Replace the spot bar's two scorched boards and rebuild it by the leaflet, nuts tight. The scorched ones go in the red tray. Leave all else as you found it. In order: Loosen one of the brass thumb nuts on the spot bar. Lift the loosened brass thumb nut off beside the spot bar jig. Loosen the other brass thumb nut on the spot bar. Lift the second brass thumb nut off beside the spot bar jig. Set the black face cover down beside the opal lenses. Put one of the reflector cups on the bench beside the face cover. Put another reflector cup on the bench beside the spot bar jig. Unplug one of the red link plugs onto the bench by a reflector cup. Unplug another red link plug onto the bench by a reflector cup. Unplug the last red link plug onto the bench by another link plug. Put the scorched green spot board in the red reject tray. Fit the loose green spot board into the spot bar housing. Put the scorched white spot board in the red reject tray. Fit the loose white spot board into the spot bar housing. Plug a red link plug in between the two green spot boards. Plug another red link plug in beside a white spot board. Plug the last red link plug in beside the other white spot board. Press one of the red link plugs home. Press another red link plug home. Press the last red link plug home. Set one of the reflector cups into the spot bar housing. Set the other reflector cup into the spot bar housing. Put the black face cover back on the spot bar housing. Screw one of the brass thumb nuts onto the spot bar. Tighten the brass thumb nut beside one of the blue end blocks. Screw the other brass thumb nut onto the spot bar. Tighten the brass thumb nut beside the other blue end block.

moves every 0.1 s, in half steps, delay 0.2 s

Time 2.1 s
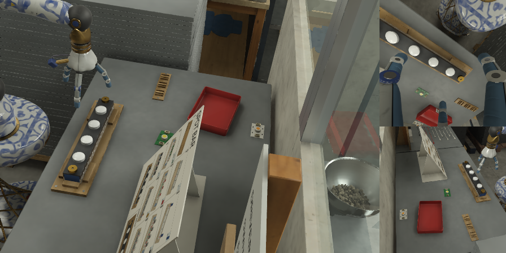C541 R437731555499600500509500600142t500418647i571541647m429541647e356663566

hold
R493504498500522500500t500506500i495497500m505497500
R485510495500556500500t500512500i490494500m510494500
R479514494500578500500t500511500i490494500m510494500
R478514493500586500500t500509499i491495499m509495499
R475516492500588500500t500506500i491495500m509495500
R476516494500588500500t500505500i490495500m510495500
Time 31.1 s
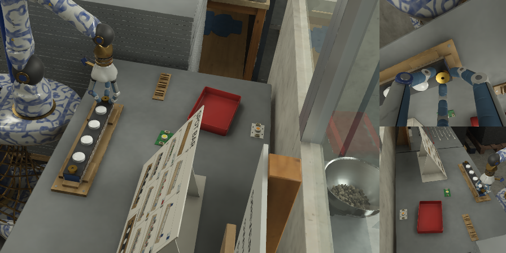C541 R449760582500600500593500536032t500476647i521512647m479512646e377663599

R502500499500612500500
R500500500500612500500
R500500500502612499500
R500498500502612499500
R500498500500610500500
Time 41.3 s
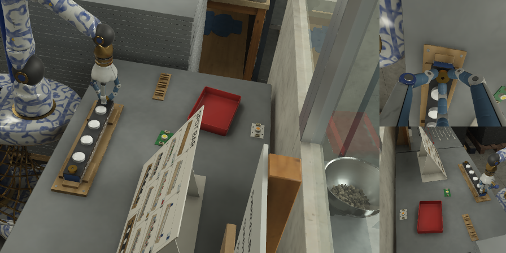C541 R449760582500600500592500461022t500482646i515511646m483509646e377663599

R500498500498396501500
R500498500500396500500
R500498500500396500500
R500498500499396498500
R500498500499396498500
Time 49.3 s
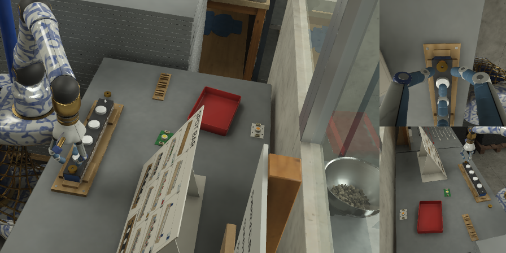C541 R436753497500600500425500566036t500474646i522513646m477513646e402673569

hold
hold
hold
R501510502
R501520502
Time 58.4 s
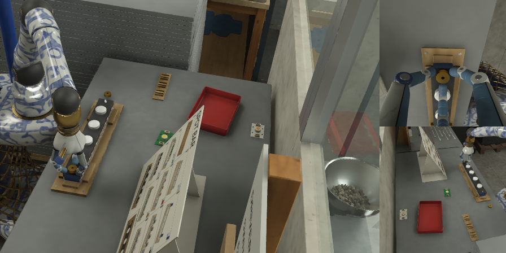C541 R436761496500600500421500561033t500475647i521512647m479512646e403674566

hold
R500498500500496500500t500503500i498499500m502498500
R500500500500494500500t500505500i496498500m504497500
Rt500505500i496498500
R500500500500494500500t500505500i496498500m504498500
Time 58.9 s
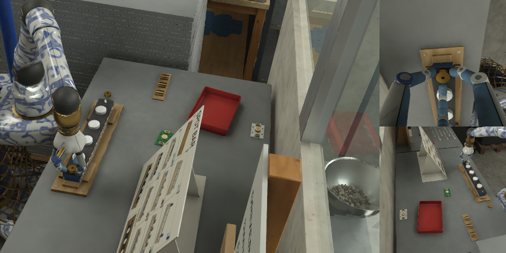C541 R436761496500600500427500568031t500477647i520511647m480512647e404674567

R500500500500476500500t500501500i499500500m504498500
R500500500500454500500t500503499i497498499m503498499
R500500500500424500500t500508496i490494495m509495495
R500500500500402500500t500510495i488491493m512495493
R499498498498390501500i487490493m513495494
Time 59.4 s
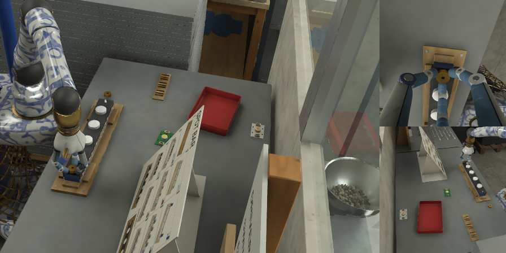C541 R436761496500600500412500547024t500481647i517511647m483509647e403674566

R499498498498388501500t500510495i487490492m514495493
R500498500500388500500t500511495i485489491m516494492
R500498500500388500500t500512495i485488491m517494492e481500490
R500498500500388500500
R500498500500388500500
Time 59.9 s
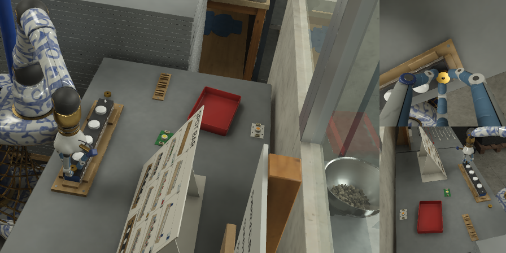C541 R436761496500600500414500449021t500482646i516511646m483508646e400674565

R502498499500390500500
R502498499498388501500
R500498500498388501500
R500498500500388500500
R501498502501388502500e484502487
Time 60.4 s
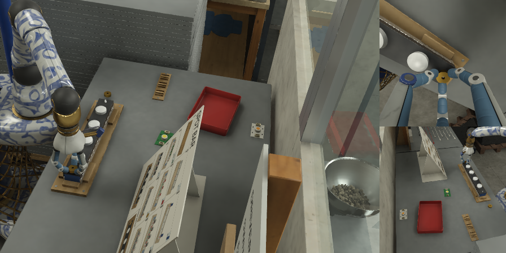C541 R436761496500600500501500400021t500482646i517510646m484508646e396674563

R501498502500388503500
R501498502500388500500
R501498502500388500500
R501498502500390500500i485488491m517495492
R500498503500390500500
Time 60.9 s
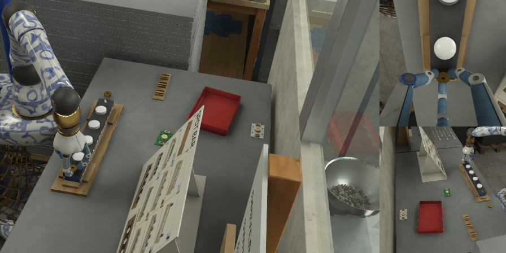C541 R436761496500600500587500451021t500482646i517510646m484509646e393674560

R500498503498388501500e481504490
R500498503498386501500
R500498503501388502500
R500498503501388502500
R500498503500388500500
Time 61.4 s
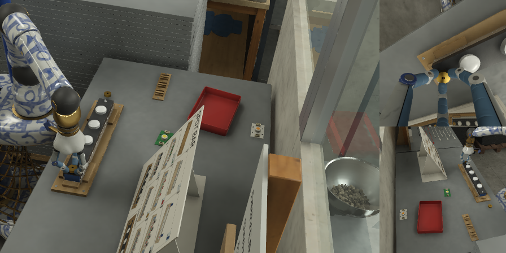C541 R436761496500600500587500550021t500482646i517510646m484509646e388675558

R498498501498390501500
R498498501498390501500e477506486
R498498501500396500500
R498498501500434500500
R498498501500476500500
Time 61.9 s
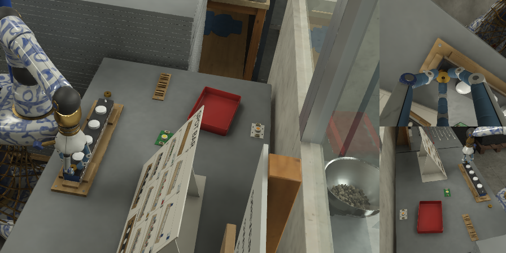C541 R436761496500600500511500599021t500482646i517509646m485509646e384677554

hold
hold
R499498498500504500500t500509496i488492494m513496494
R499498498500508500500t500503499i496497498m504499498
Rt500499500i501500500m499500500
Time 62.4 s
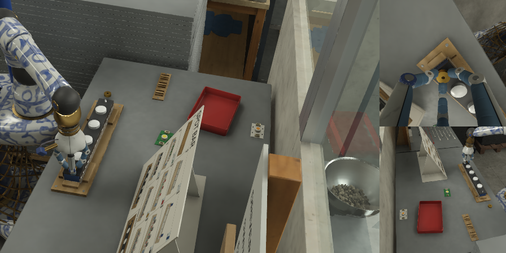C541 R436761496500600500481500598021t500482646i517509646m485509646e382677553

R498498501500506500500t500498500i501500500m499500500
R498498501500524500500t500498500i501501500m499500500
R500500500500548500500t500498500i502501500m499501500
R500500500500576500500t500497500i503502500m497502500
R500500500500598500500i502501500
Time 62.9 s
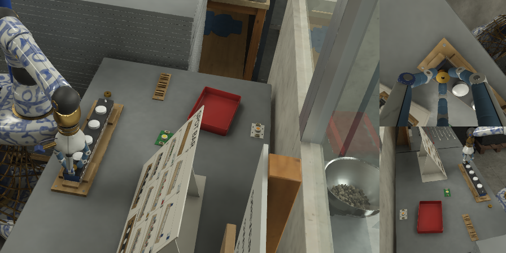C541 R436760496500600500496500600026t500479647i519510647m482510647e383677554

R500498500502610499500t500498500
R500498500502612499500
R500500500500612500500
R500500500500612500500
R500500500500612500500m499500500e509498508
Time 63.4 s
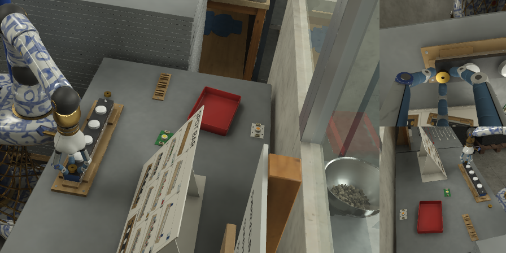C541 R436760496500600500578500562032t500476647i521512647m480512647e387675557

R500500500500610500500
R500500500500612500500
R500498500502612499500
R500498500500612497500
R500500500499610498500
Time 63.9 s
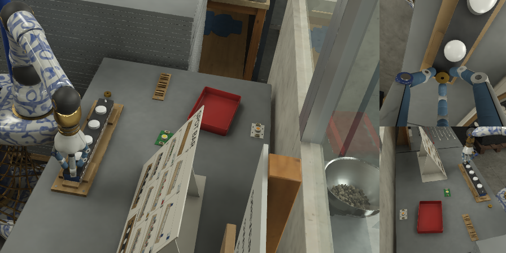C541 R436761496500600500593500463032t500476647i521512647m479512647e391674560

R500500500500612500500
R500500500502610499500
R500500500502610499500
R498500501500612500500e508498503
R500500500500612500500
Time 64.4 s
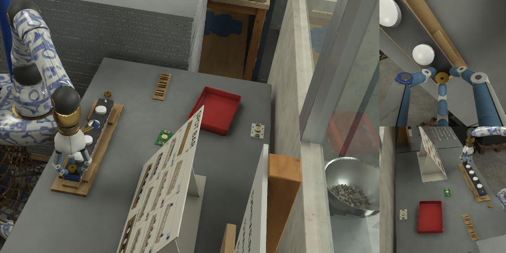C541 R436761496500600500515500401032t500476647i521512647m479512647e395674562

R500498500500612500500
R500498500500610500500
R500500500499610498500
R500500500499612498500
R501500502502612499500
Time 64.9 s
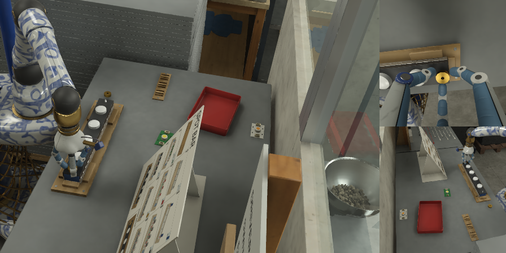C541 R436760496500600500422500437033t500476647i521512647m479512647e399673564

R500500500502610499500
R500500500500610500500
R500500500500612500500e508502506
R500500500500604500500
R500498500500566500500
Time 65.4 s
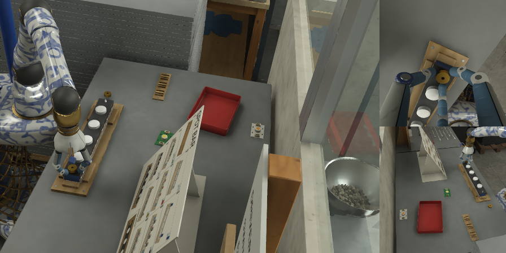C541 R436760496500600500407500536033t500476647i521512647m479512647e403674566

R501498502500524500500
hold
hold
R500500500500496500500t500503500i497499500m503499500
R500500500500494500500t500506500i495498500m505498500
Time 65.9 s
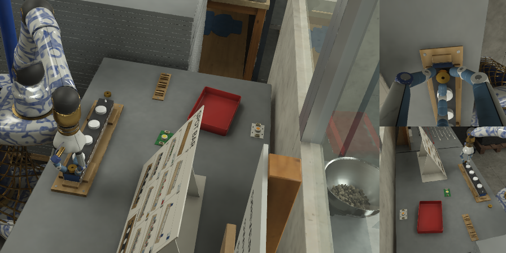C541 R436760496500600500428500569033t500476647i521512647m479512647e404674567

R500500500500494500500i495498500
R500500500500494500500t500506500i495497500m505497500
R500500500500478500500t500502499i498499499m501499499
R500502500500454500500t500506497i493495496m507496496
R500502500500424500500t500511494i487491492m514493492
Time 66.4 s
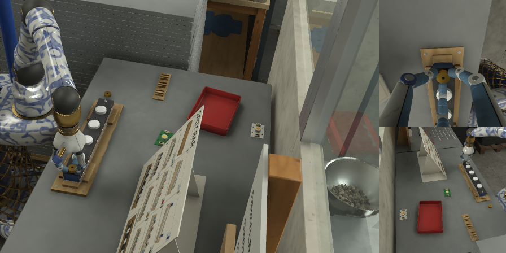C541 R436760496500600500424500565024t500481648i517510648m482510647e404674567

R500500500500400500500t500514494i484489491m518492491
R500498500498390501500t500511495i486490492m515493493
R500498500498388501500t500512494i485489491m517493492
R500498500500390500500e481498490
R499498498500390500500
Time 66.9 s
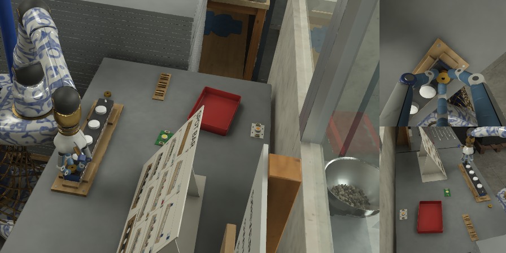C541 R436761496500600500400500498021t500482646i516510646m483509646e401674566

R499498498500388500500
R502498499500388500500
R502498499498388501500
R502498499498386501500i485489491m517495492
R500498500500388500500
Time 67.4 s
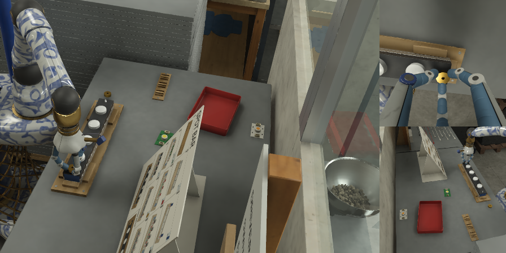C541 R436761496500600500460500408021t500482646i516510646m483508646e398673564

R500498500500388500500
R500498500500390500500e482502489
R500498500498388501500
R500498500498388501500
R500498500500388503500
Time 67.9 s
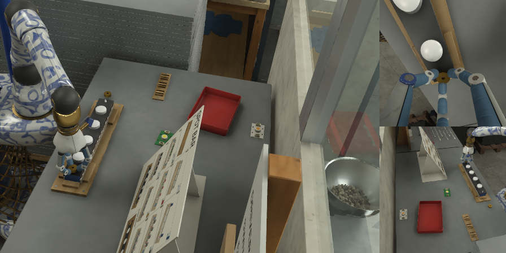C541 R436761496500600500551500414021t500482646i516510646m484509646e394674562

R500498500501388502500
R501498502500388500500
R501498502500388500500e480504489
R501498502498388501500
R500498500498388501500
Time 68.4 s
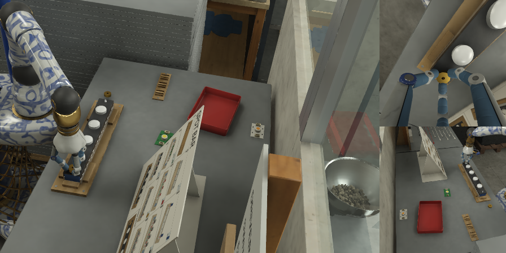C541 R436761496500600500599500511021t500482646i516510646m484509646e391674559

R500498503500388500500
R500498503501388502500
R500498503498388501500
R500500503500388500500e476508484
R498498501500396500500
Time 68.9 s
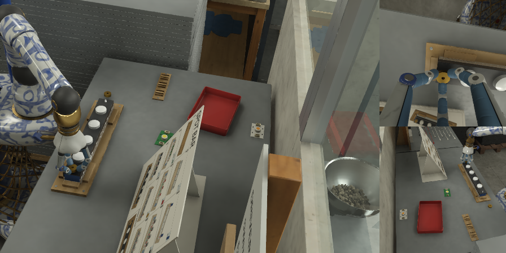C541 R436760496500600500541500591021t500482646i516510646m484509646e386676556

R498498501500436500500i485489491m517496492
R498498501500476500500
hold
hold
R500498500500506500500t500509496i488492494m513496494
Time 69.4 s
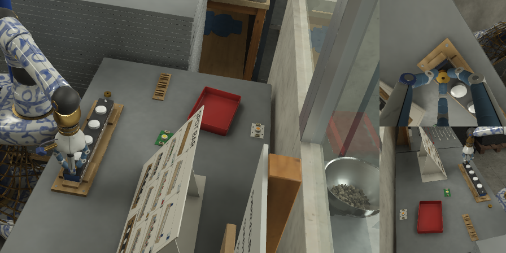C541 R436760496500600500481500598021t500482646i517509646m484509646e382677553

R500498500500508500500t500503499i496497498m504499498
Rt500499500i500501500m499500500
R498498501500504500500t500499500i501501500
R498498501500522500500t500498500m498501500
R500500500500546500500t500498500i502501500m498501500
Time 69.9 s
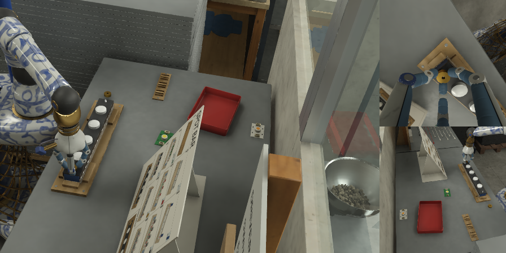C541 R436760496500600500484500599024t500480647i518510647m483510646e382677553

R500500500500576500500t500498500m498502500
R500500500500600500500t500498500i502501500m498501500
R501498502500610500500i501501500
R500498500502612499500t500499500m498500500
R500500500502612499500t500499500
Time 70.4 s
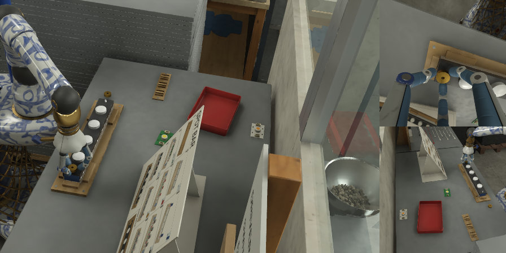C541 R436760496500600500546500589030t500477647i521511647m481512646e385676556

R500500500500612500500i500501500e512498508
R500500500500612500500
R499500498500612500500
R500500500500612500500
R500498500500612500500
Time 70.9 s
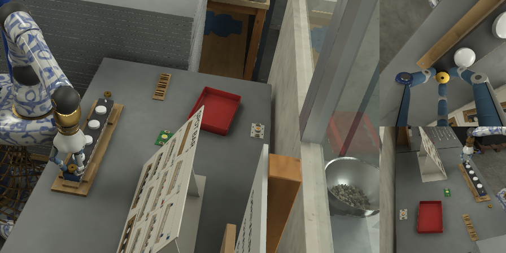C541 R436760496500600500600500505032t500476647i521512647m479512646e390675559

R500498500502610499500
R500500500500612497500
R500500500499612498500
R498500501500612500500
R501500502502612499500e508500503
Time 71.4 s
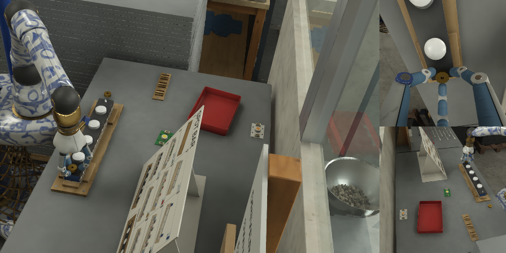C541 R436760496500600500554500416032t500476647i521512647m479512646e394674561

R500500500502610499500
R500500500500612500500
R501498502500612500500
R500498500500612500500
R500500500500612500500
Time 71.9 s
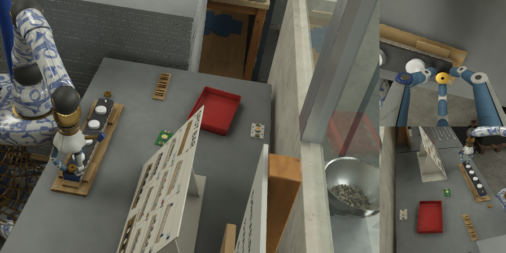C541 R436760496500600500455500411032t500476647i521512647m479512646e397674563

R500500500500612500500
R500500500499612498500
R500500500499612498500e507498505
R500500500502612499500
R500500500502612499500
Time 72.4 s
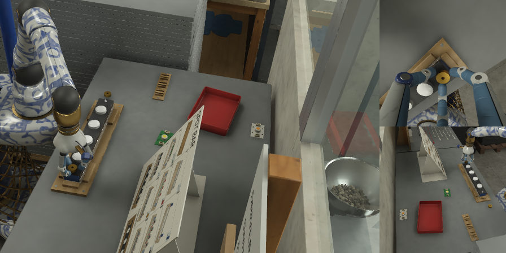C541 R436760496500600500400500495032t500476647i521512647m479512646e401674566

R501500502500602500500
R500500500500564500500
R500500500500524500500
hold
hold
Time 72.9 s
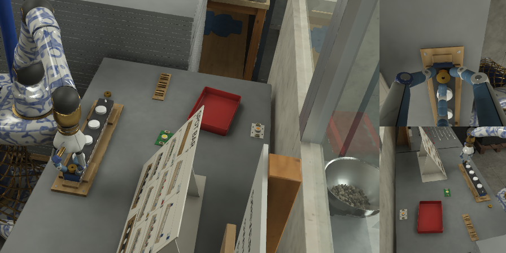C541 R436760496500600500427500569032t500476647i521512647m479512646e404674567

R500500500500496500500t500503500i497498500m502499500
R500500500500494500500t500506500i495497500m504498500
hold
R500500500500494500500t500506500i495497500m504498500
R500500500500476500500t500500499i500500499m504498500
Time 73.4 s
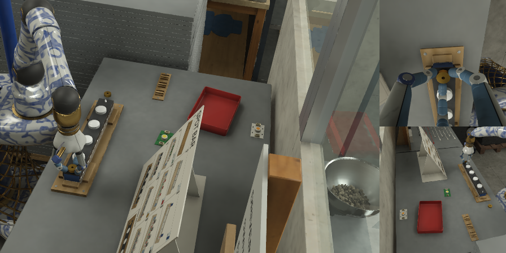C541 R436760496500600500426500567026t500480647i518511647m481511646e404674567

R500500500500454500500t500502499i498498499m501500500
R498500501500424500500t500507497i492494496m506497497
R500500500498400501500t500511495i487491493m511495494
R500498500498392501500t500511496i486490493m513495494
R500498500500390500500t500512495i485490492m515495493e481500490
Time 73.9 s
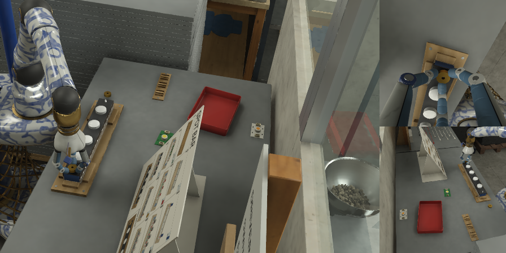C541 R436760496500600500408500538023t500481647i517511647m482509647e403673566

R499498498500388500500t500512495i484488491m516494492
R499498498500386500500t500513494i483488490m517493491
R499498498498388501500m518494491
R499498498498390501500
R502498499500388500500
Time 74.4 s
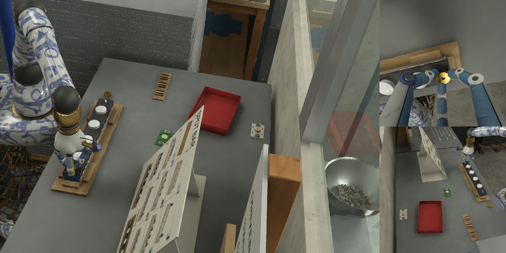C541 R436760496500600500427500432021t500483646i516511647m483508646e399673564

R500498497500388500500
R500498497498388501500
R500498500498388501500i484487490m518495491e482502489
R502498499500388500500
R500498500500390500500
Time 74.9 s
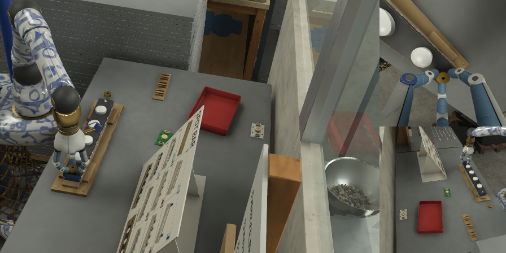C541 R436760496500600500511500401021t500483646i516510647m483508646e396673563

R500498500498388501500
R500498500498388501500
R501498502500388503500
R501498502501388502500
R501498502500388500500e481504487
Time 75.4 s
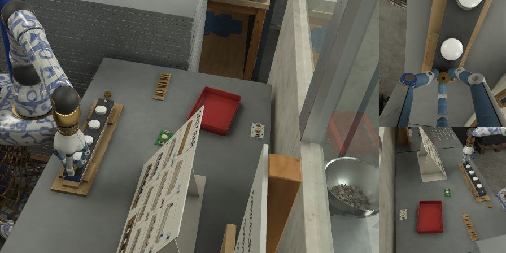C541 R436760496500600500595500470021t500483646i516510647m484509646e392674561

R501498502500390500500
R500498503498390501500m518496491
R500498503498388501500
R500498503500388500500
R500498503500386500500e478508484
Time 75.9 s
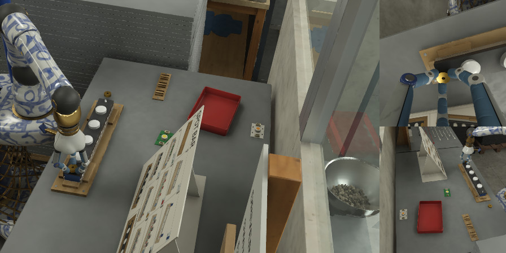C541 R436760496500600500575500566021t500483646i516510647m484509646e388675557

R500498503500388500500
R500498503500398500500
R500498503500434500500
R498498501500476500500
hold
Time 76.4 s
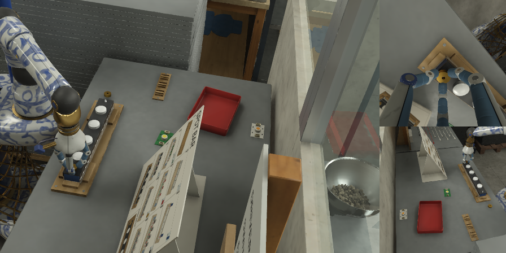C541 R436760496500600500486500599021t500483646i517509647m484509646e383677554

hold
R498498501500504500500t500509496i487492493m513496494
R498498501500506500500t500503499i495497498m505499498
R498498501500506500500t500499500i501500500m499500500
R498498501500508500500t500499500i501501500m499501500
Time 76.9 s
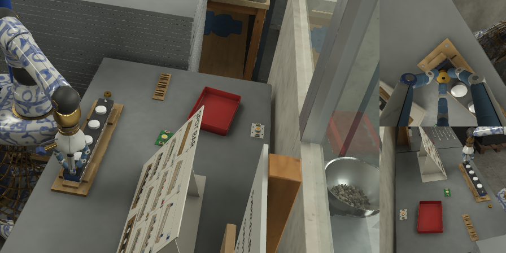C541 R436760496500600500482500598021t500482647i517510647m484509646e382677554

R498498501500524500500t500499500i501501500m499501500
R498500501500546500500t500498500i502501500m498501500
R498500501500572500500t500497499i503502499m497502499
R501500502502594499500t500497499i503501500m498501500
R501498502502604499500i501501500
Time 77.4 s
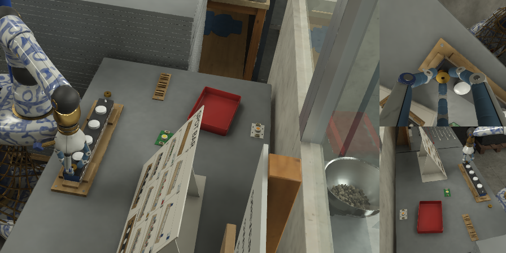C541 R436760496500600500508500600027t500479647i520511647m482511646e383676555

R500500500500604500500m499501500
R500500500500604500500t500499500m499501500
R500498500502604499500e510498505
R500498500502604499500
R499500498500602500500
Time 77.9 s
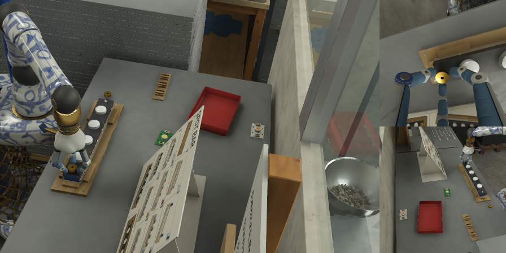C541 R436760496500600500581500559032t500476646i521512647m480512646e388675558

R500500500500604500500
R500500500500604500500
R500500500500604500500
R500500500502604499500
R500498500500604497500
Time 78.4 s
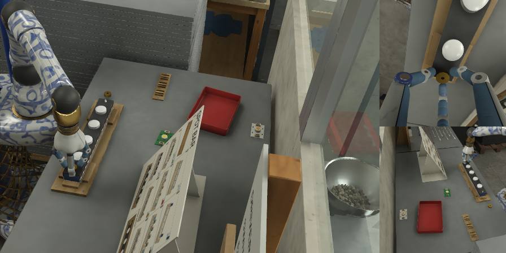C541 R436760496500600500590500457033t500476646i521512647m479512646e392674560

R500498500500604500500
R500500500500604500500e508498503
R500500500500604500500
R500500500500604500500
R500500500500604500500
